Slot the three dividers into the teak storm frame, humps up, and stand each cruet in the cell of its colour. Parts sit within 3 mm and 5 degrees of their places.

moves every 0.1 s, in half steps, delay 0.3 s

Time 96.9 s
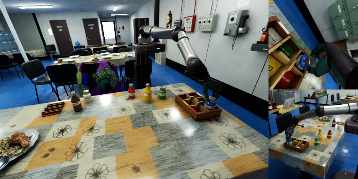C526 R610599408511595469595500533035t515520624i524570625m506570625r490542556l478541551e579512492

R498498502
Ri497485496r500501500
hold
Rt502522495i498489497m500490497
Rt500508499i500496499m500496499
R498496502t500499500i501501500m500501500r500499500
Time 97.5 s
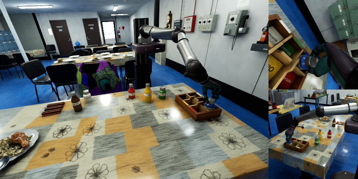C526 R610600408511594469595499533035t515520624i523570625m506570625r490543556l478541551e579513492

Rt500497500i501503500m500503500
R498492502t500495500i500505500m500505500
R498482502t500485499i500517499m500518499r500499502l500500503
R497466503t500484500i500518500m500519500r500499506l500499503e509486504
R492438508t500489500m500513500r500499506l501498506e521464515
R482416518t500497500r500499503l500499503e532444523
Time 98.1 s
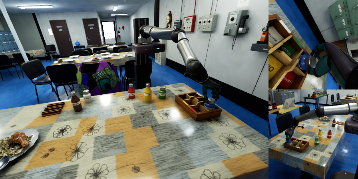C526 R610598408511594469595500532059t515508624i524583625m506583626r490541558l478541552e579512492

R456408540500502500500r500500502l500500503e543428536
R431416563502504500500r500500502l500500502e545418545
R410432583502506500500e545422549
R400450593r500500502e535430545
R392464599502504502500r500500502l501500501e530444541
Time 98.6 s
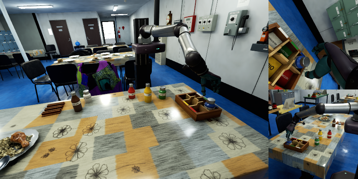C526 R605585413511594469595499532074t515502624i524591625m506591626r490541563l478540557e586501497

R390476601502504502500e521456533
R389484603504506501500e515466526
R389492603504506501500l500499501e510476519
R389498603
R387506604502504502500
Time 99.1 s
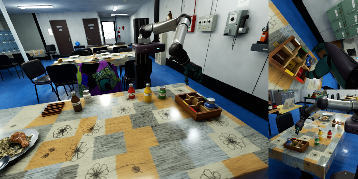C526 R584577432509595469596500528074t515502624i524591625m506591626r490541566l479540559e592489505

R387512602502504502500
R390520601502506500500e489512483
R398532592
R410540583504504501500
R433544561
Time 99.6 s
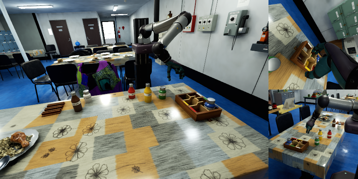C526 R563578452508595469597500525074t515502624i524591625m506591626r490540566l479539560e592487506

R456542540
R477530522
hold
hold
hold
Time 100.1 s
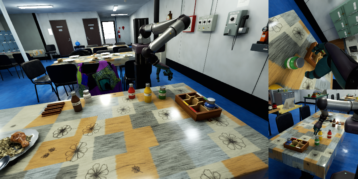C526 R550587463507595470597500523074t515502624i524591625m506591626r490540566l479539560e588493501

hold
hold
hold
R496500501
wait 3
R496516499498500500500t500506500i500495500m500495500
R496534499
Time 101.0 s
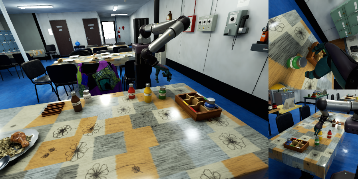C526 R549587463507595471597500523074t515502624i524591625m506591626r490540566l479539560e588493500

R496554501i500495500m500495500e492540488
R498562502t500504500i500498500m500498499e492544488
R498560502t500509500i499496500m500496499r500500498l500501498e494546490
R498550502t500501500i500499500m500499500r500499500l500501500
R498532502t500498500r500500501
Rr500500501l501500501
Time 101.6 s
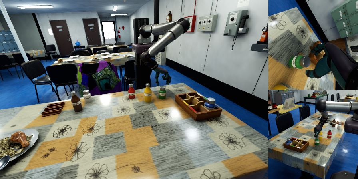C526 R549596463507595470597500523061t515509624i524586625m506585625r490540566l479539560e587500498

hold
hold
hold
Rt500505500i500495500m500495500
hold
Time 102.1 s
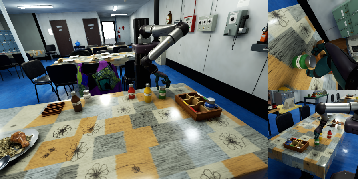C526 R549601463507595470597500523060t515509624i524584625m506584625r490540566l479539560e586503497

Rt500505500i500495500m500495500
R498500502t500504500i500495500m500495500
Rt500504500i500495500m500495500
Rt500504500i500495500m500495500
Rt500504500i500495500m500495500
Rt500504500i500495500m500495500
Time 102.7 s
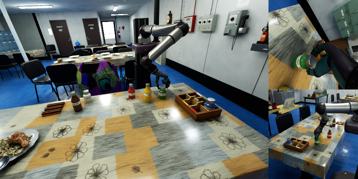C526 R549601463507595470597500523044t515517624i524576625m506575625r490540566l479539560e586503497

Rt500504500i500495500m500495500
Rt500504499i500497499m500498499
Rt501515497i499493498m500493497r500500498l500500498
Rt502526493i498488497m500489496r500500497
R498492502t502528492i498486497m500487496r500500497l500500497
R500480502t502528492i498485496m500486495r500500497
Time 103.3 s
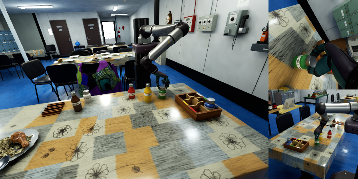C526 R549601463507595470597500523036t515520624i524571625m506571625r490540565l479540559e586503497

R500458502r500500497l501500498
R500432502t502528492r500500497l501501498
R498428502r500500497l501501498
R498448502l500500498
Rr500501497l500500498
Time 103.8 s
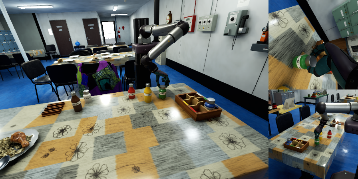C526 R549596463507595470597500523035t515521624i524571625m506570625r490540561l479540555e587499498

R498490502
Rl500501498
hold
Rr499501499
R502490498
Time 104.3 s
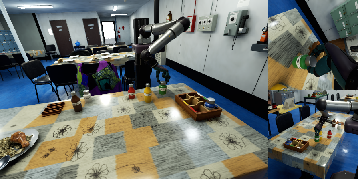C526 R549590463507595470597500523035t515521624i524571625m506570625r490541557l479541552e588495499

R510478494
R529464482500496500500r500502499l500501499e514480520
R553454465500490500500e522474529
R579450448500486500500e527470537
R598452436500482500500e525470536
R608456430500482500500e523476534
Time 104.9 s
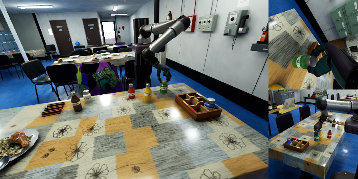C526 R553586461507595470597500525035t515521624i524571625m506570625r490543556l478542551e589492502

R613460425500482500500
R615466423500482500500
R617472423498482500500
R619478424498482500500
R619484424498482500500
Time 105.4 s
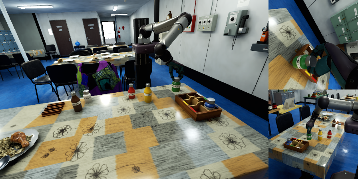C526 R577577445511595472593500538035t515521624i524571625m506570625r490543556l478542551e593487508

R612494427500482500500
R603504433498484500500
R583516447498488500500
R557526463498492500500e489546477
R533526481e493538484
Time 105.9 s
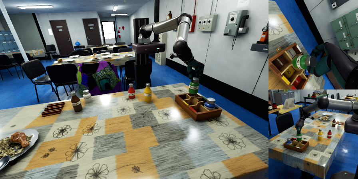C526 R598576431513596474588501548035t515521624i524571625m506570625r490543556l478542551e592490505

R514518491
hold
hold
hold
hold
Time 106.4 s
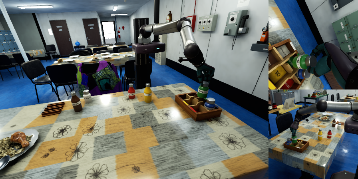C526 R606580426514595474586501551035t515521624i524571625m506570625r490543556l478542551e591496503

R495514503
R497534503
R497556503
R497570503
R497572503
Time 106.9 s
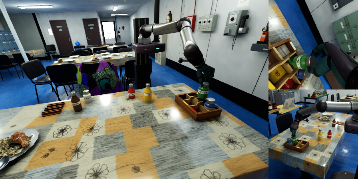C526 R606582426514595473586501551035t515521624i524571625m506570625r490543556l478542551e591497502

R498566502
R498552502
R498536502
R497520503
hold
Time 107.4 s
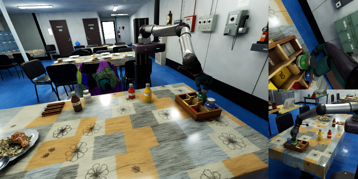C526 R606597426514595474586501551035t515521624i524571625m506570625r490543556l478542551e589505500

R498502502
hold
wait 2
Rt501515497i499493499m500493498
R498498502t500501500i500500501m500499500
R498496502t500498500i500502500m500502500
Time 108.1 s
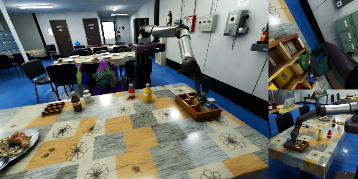C526 R606599426514595473586501551036t515520624i524571626m506571625r490543556l478542551e588507499

R498492502t500496500i500504500m500504500
R498482502t500491500i500510500m500511500r500499502l500499501
R497466503t500490500i500512500m500513500r500496504l501497503
R491440504t500493500i500508500m500509500r500499505l500499504
R479416510500504500500t500498500m500503500r500499503l500499503
R451408520500512500500r500501504l501499506e519436525
R419410531500522498500e518430529
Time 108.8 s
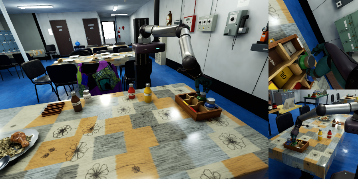C526 R606594426514595473586501551060t515509624i524584626m506584625r490541560l478540553e589504500

R394424542500528498500r500501503e514432528
R379438547500532498500r500500502l500500501e507438522
R372452552500532500500e503452515
R368462553502532500500r500499501
R365468554502532500500r500499501
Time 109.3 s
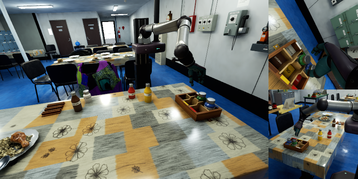C526 R591578432511595471592501539060t515509624i524584626m506584625r490542564l479539559e592490505

R363474554502532500500
R363480556502532500500
R363482554500532500500e475486476
R363486556500532500500
R363490554500532500500
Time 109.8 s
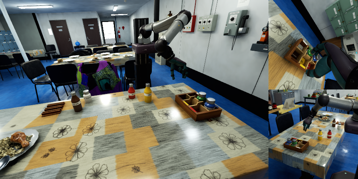C526 R561571443504595470599500515060t515509624i524584626m506584625r490540566l479539559e590483505

R363492554500532500500
R361496553500532500500e442506446
R363498556502532500500e435514443
R363502556502532500500e427516441
R363506554500532500500e418520437
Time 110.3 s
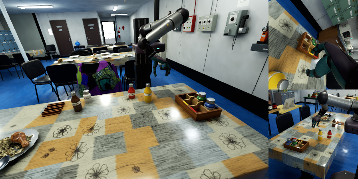C526 R537570452499595469600500495060t515509624i524584626m506584625r490540566l479539559e581481497

R363512554500532500500e397506436
R363518554500532500500e380496439
R366524552500530500500e378506442
R377532549500526500500
R392538544502520500500
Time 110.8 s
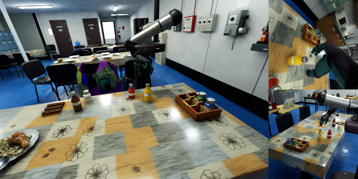C526 R509571463492595470596500473060t515509624i524584626m506584625r490540566l479539559e564483484

R423542532500514500500
R450540522
R475530513
hold
hold
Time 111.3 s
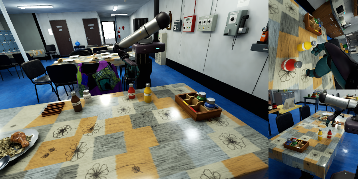C526 R489579470489595472592499461060t515509624i524584626m506584625r490540566l479539559e544489476

hold
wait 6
R502514502t500505500i500496500m500495500
R502532502502500500500
R501552504t500505500i500495500m500495500
R501564504t500502500i500499500m500499500e491548494
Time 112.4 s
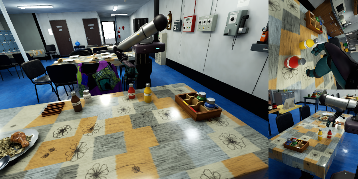C526 R488581471488595472592500460058t515510624i524583626m506583625r490540566l479539559e542491475

R500562502t501510499i499495499m500495499r500500499l500501499e491544494
R500552502t500503500i500498500m500498500r500500501l500501500
R500532502t500510499i500493499m500494499r500500498l500500499
Rt499496500i500501500m500501500r500500501l500500501
hold
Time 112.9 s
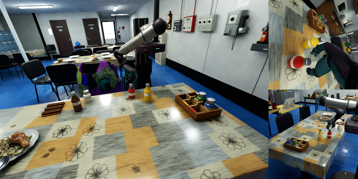C526 R488592471488595473592500460043t515519624i523577625m506577625r490540565l479539559e540498474

Rm500503501
R500500502
hold
Rt501505500i500496500m500495500
hold
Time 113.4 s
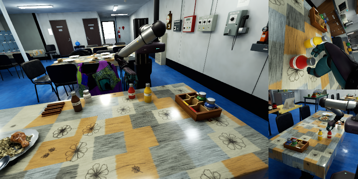C526 R488595471488595472592500460047t514516624i523578625m506578625r490540566l478539560e540499474

Rt500505500i500496500m500495500
Rt500504500i500496500m500495500
Rt500503500i500496500m500495500
Rt500503500i500496500m500495500
Rt500503500i500496500m500495500
Rt500503500i500496500m500495500
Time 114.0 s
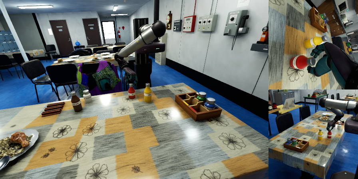C526 R488595471488595473592500460033t515522624i523571625m506569625r490540566l478539560e540500474

Rt500504500i500496500m500495500
Rt500499500i500496500m500499499
Ri500496500m500500499
Ri500496500
Rt501512498i500497499m500494498r500500499l501500499
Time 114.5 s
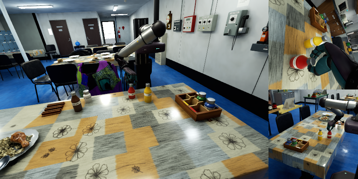C526 R488595471488595472592500460026t515524624i523565625m506565626r490540566l478539560e540499474

Rt502520495i499493498m500490497r500500497l501500497
R500498502
R500488502t501519494i499491497m499490496r500500497l501500497
R500472502t501519495r500500497l500500498
R500446502t501520494i498490496m499489495r500500497l500500498
R500426502t501523493i498489496m500488495r500500497l500500498
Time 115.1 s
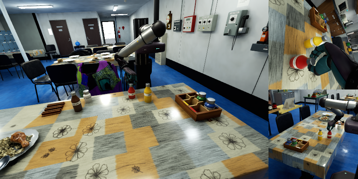C526 R488594471488595473592500460022t516526624i524564625m506563625r490540563l479540556e540499474

R502434502t502526492i498488496m500487495r500500497l500501498
Rt502527491l500501498
Rm499487494r500501498l500501498
Ri498487496r500501498l500501498
hold
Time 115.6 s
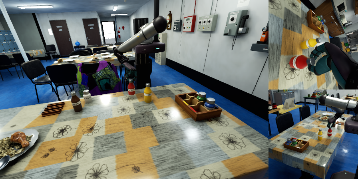C526 R488584471488595472592500460021t516527624i524564625m506563625r490540559l479540553e542492475

hold
R500480500i498487495r499501499e505496503
R502460498e513476507
R510426494500498500500e515428518
R521400488500494500500t501526491r500502499e527402528
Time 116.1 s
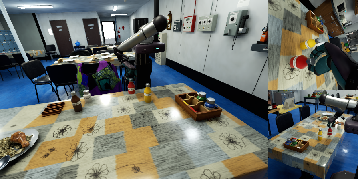C526 R488583471488595473592500460021t516527624i524564625m505563625r490541557l478541551e542491475

R540384476500488500500
R559384464500484500500
R581394450500480500500
R595408441500476500500
R607428433500474500500e589458561
